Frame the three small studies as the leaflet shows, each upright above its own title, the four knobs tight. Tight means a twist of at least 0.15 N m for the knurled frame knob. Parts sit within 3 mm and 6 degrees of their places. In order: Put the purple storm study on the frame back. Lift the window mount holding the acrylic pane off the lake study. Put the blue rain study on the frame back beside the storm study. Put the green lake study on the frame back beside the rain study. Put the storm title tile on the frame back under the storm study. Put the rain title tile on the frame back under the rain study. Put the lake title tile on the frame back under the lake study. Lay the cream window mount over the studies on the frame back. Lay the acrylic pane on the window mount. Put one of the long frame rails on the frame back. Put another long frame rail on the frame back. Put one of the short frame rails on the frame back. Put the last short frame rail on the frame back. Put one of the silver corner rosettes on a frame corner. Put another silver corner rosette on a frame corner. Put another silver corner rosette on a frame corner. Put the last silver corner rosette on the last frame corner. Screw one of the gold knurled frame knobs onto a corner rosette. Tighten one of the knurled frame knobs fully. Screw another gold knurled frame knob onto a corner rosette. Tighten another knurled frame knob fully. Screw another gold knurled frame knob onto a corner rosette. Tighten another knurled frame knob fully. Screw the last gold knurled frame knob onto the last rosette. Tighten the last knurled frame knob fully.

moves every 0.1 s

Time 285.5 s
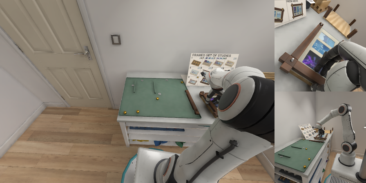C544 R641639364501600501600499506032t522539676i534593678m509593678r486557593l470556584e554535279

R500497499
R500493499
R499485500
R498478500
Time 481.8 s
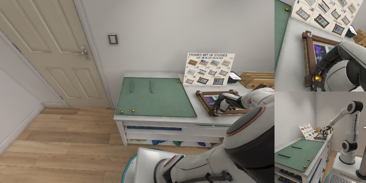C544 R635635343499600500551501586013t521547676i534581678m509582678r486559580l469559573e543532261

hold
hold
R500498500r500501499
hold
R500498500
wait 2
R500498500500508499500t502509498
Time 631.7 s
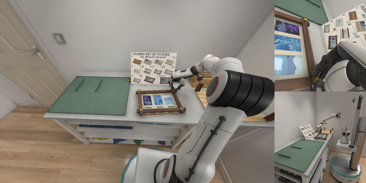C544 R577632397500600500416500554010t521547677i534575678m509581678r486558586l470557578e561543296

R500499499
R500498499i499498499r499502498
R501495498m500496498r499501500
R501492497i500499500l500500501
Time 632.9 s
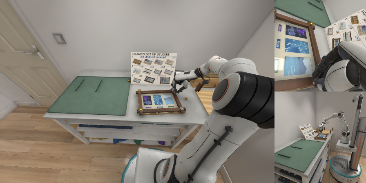C544 R578629385500600500416500554000t522555676i534573678m509574678r486557594l470556584e558539288

R500501489t500505500m500498500
R500499495t500502499i499498499m500498499
Rt500506498i499496499m500496498r500501497l500500498
Rt501510496i499495498m500495497r500500496l501500496
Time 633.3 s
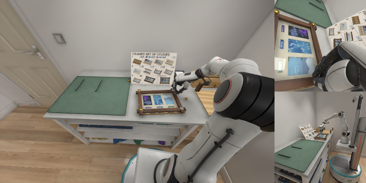C544 R578629383500600500416500554000t521558676i534572678m509572677r486557592l470556583e557538286

R500499499500500500500t501510497i499497499m500495498r500500497l501500497
Rt500497501i501511503m499491492r500500498
Rt500477505i499537506m497482472r499500500
Rt497448504i492557503m498483449r500500502l500500501
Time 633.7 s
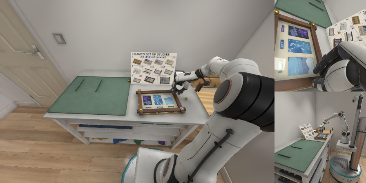C544 R578629383500600500416500554012t522544680i534598683m507557657r486557590l470556581e557538286

Rt496440499i492556497m500497442r500500503l500500503
Rt501457496i493532495m502506464r500500503
Rt502473495i494519495m502505486
Rm501503495
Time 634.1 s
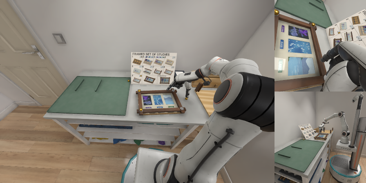C544 R578629383500600500416500554093t521488676i523645678m508560610r486557593l470556584e557538286

Rm501502496
Rm500502497
Rt500505501i499498500
R500497499500501500500t500511501i499493501
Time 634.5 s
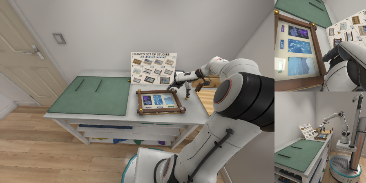C544 R578629383500600500416500554093t521488676i521642678m509562606r486557594l470556584e557538286

R502494499500503500500t500515501i500489501
R507491498500510500500t500513500i500493499
R512489496501519500500t500512500i500495498
R519491494501528500500t500513500i500494499
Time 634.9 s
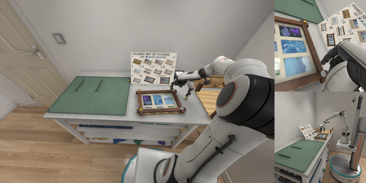C544 R582626382500600500429500570069t521505677i521631678m509562606r486557594l470556584e555536282

R524495493500536499500t500513500i500489500
R527498493500540499500t500511500i500488500
R527498492501541499500t500510500i500488500
R526498492501538498500t500510500i500488500
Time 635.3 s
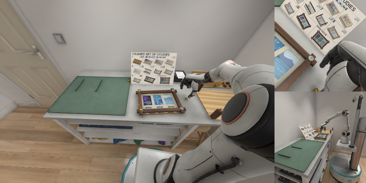C544 R593625380498600499480500598047t521520677i521616678m509562606r486557594l470556584e549533270

R522498494501534498500t500509500i500488500
R520499495501531498500t500509500i500488500
R518500495501529497500t500509500i500488500
R517501496500526497500t500509500i500488500
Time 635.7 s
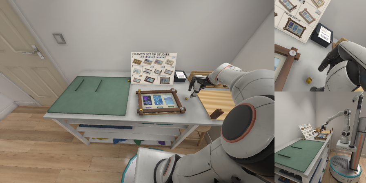C544 R601625378499600500521500598031t521530677i521603678m509562606r486557594l470556584e544532264

R516502496500524498500t500509500i500494500
R515507496500522498500t500503500i500495500
R512511497500518498500t500499500i500499500
R507512498499511499500t500502499i500494499m500500499r500500499
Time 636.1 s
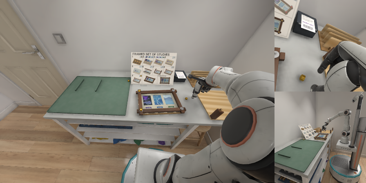C544 R608629376499600501553500585021t521536677i522595678m509562606r486557594l470556584e543532263

R502510499499504499500t500501500i500499500m500500499r500500501
R500507499t500502500i500498500r500501500
R500503500500500499500t500505499i500495499m500500498r500501498l500500498
R500500500t500501500i499500500m500500501r500500501l500500501
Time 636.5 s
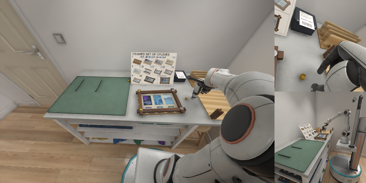C544 R609631376500600500555500583014t521540676i522591678m509562604r486558592l469556583e544532264

Rr500500501
hold
R498500500499499497500
R497502501497499494500
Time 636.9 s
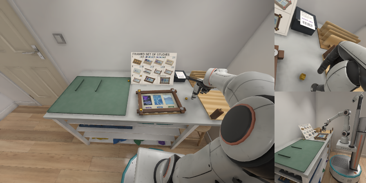C544 R608631376503600499554500584017t521539676i521594678m509562605r486557594l469556585e543532264

R494504504494498490500
R491506506492496486500
R490506507491495483500i501500500m499500500
R489507507491495482500
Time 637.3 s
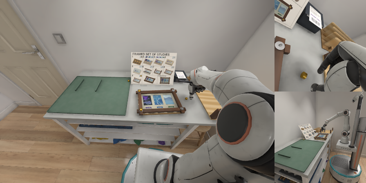C544 R606634378524596488550499587017t521539676i522594678m508562605r486557594l469556585e543532266

R489508508491495482500
R489510508489494480500
R489511508488494478500
R490512507490495481500
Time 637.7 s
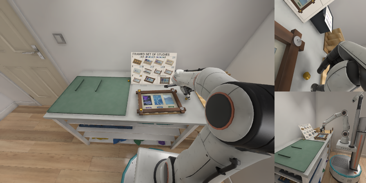C544 R603637381549584477544499590017t521539676i523594678m508562605r486557594l469556585e543533274

R492513505493496486500
R496513502495497492500
R499513500498498496500
R500512499
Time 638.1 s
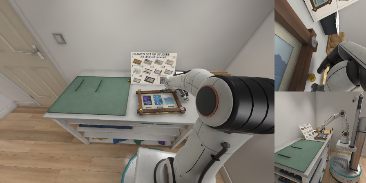C544 R602643382562574474540500592017t521539676i523594678m508562605r486557594l469556585e543535282

R500510499500500500500
R500507499
R500504499
R500502499m499500500
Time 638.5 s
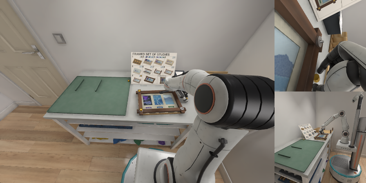C544 R602646382562574473540500592017t521539676i523594678m508562605r486557594l469556585e543536284

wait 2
Rm499500500
Rt500501500i500499500
Rt500505500i501495500
hold
Rt500504500i501495500
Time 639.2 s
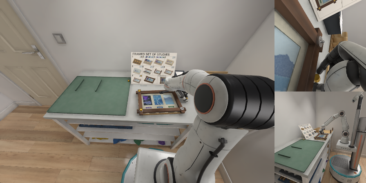C544 R602646382561574473540500592012t521543676i524590678m507561605r486557594l469556585e543536284

Rt500504500i501494500m499500500
hold
Rt500504500i501494499
Rt500504500i500498499
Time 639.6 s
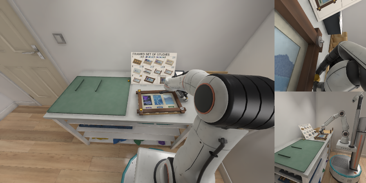C544 R602646382561574473540500592006t522546677i525586679m506561605r486557594l469556585e543536284

Rt500502499i499496498m501500500r500500499l501500499
Rt501506498i500493498m501500497r500500496l501500497
Ri500493498m501500495l501500496
Rt500503499i499497499m501500495r500500496l501500496
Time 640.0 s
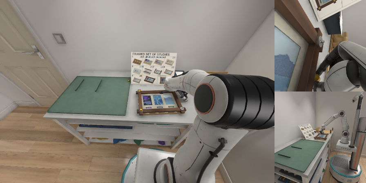C544 R602646382561574473540500592005t521547676i525584678m507562602r486557591l470556582e543536284

Rm501500495r500500496l500501496
Rm501500496r500501496
Rm501501497l500501498
Ri499497499
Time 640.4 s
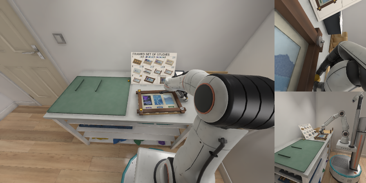C544 R602646382561574473540500592006t521546676i523584678m509562597r486558586l470557578e543536284

R501497499
R501495500501501502500
R502493501503505505500
R504491501505509508500
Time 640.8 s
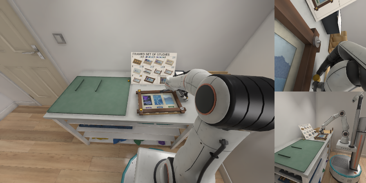C544 R602645382558577473543500590006t521546676i522584678m509563596r486558586l470557578e543536283

R505491502507515511500
R506491502508520513500
R506493502509523512500t500504499r499501499
R507494502510526510500t500505499i501496500
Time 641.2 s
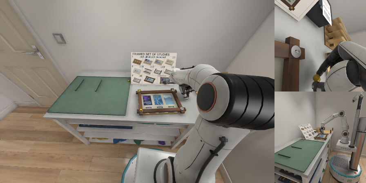C544 R603642383535589470566499575006t521546676i522584678m509563596r486558586l470557578e545536285

R506496501510528509500i501495499m500500498r500501498l500500499
R505497500509528507500t500506498i501494498m500500497r500501498l500500498
R505496500510528505500t500507498i501493498m500500496r500501497l500501497
R504497500511527504500t500508498i501493498m500501496r500501497l501501497
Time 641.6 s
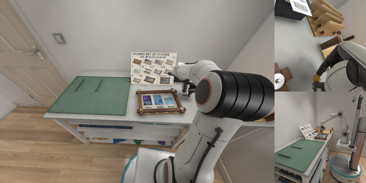C544 R604641384512596475591499541005t520546676i523584678m509563594r486559584l469558576e547538290

R503497499511527503500m500501497r500501497l501501497
R503498498512527502500m500501497r500501497
R503498498514526501500t501508498i501492498r499501498l500501499
R502498497516524500500l500501499
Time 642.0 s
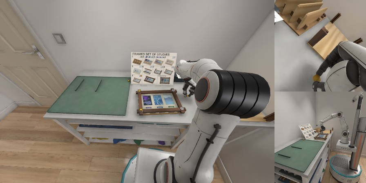C544 R604641385502599489600499506006t520547676i523584678m509564590r486560580l469559573e548539292

R501499497519520499500
R501501497522514497500
R501503496524508496500
R501504496524504495500
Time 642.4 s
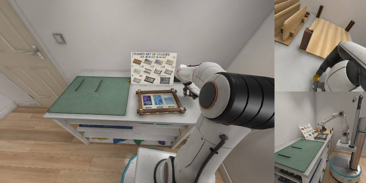C544 R605641386506597524598499478006t520547676i523584678m509564589r485561580l469560572e546536283

R500505497523502495500
R500506498522500495500
R499507498520500496500
R499508498516500497500
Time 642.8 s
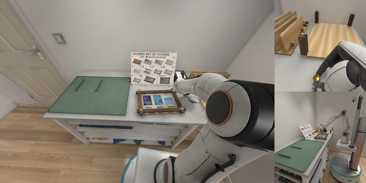C544 R606644387513584553597500476006t520547676i523584678m509564589r485561580l469560572e544534275

R499508499511500497500
R500507499507500498500
R500504499
R500501499t501507498i501494498r500501499
